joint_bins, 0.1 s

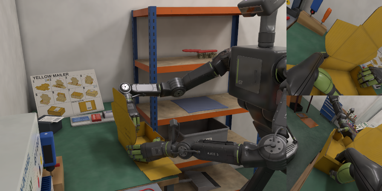R joints 53 27 -26 47 81 -96 -90, 554 -247 43, -1 13 -99, -6 99 13, 6, tips 15 37 123, 21 57 124, 4 59 124, -13 61 121, -27 61 109. L joints 43 27 -67 81 42 -7 94, 567 -40 64, 7 -97 -25, -99 -10 10, 96, tips 18 21 118, 21 -116 118, 4 -114 121, -13 -114 117, -28 -107 101. Torso joints 457. Base. Camera 820 932 556, -25 -93 -27, -96 26 -3

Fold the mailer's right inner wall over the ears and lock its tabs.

128 128 128 128 128 128 128 0 128 128 128 128 128 128 128 128 128 128 128 128 129 127 128 128 128 128 128 128 128 128 255 128 128 128 128 128 128 128 128 128 128 128 128 128 128 128 128 128 128 128
